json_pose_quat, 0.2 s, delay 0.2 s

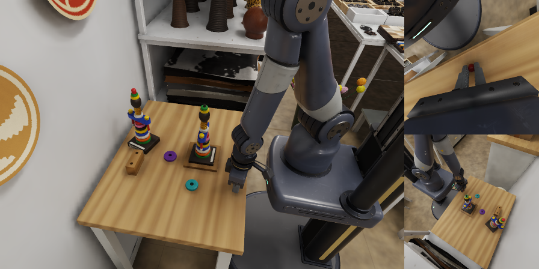R 269 104 16, 0 0 -100, 17 99 0, 15. Base. Camera 310 577 677, 12 -72 -68, -98 -19 2
{"arm": {"position": [0.269, 0.104, 0.016], "rotation": [0.001, 0.085, 0.996, 0.000], "gripper": 0.015}, "base": [0.000, 0.000, 0.000]}

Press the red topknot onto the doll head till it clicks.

{"arm": {"position": [0.272, 0.102, 0.051], "gripper": 0.008}}
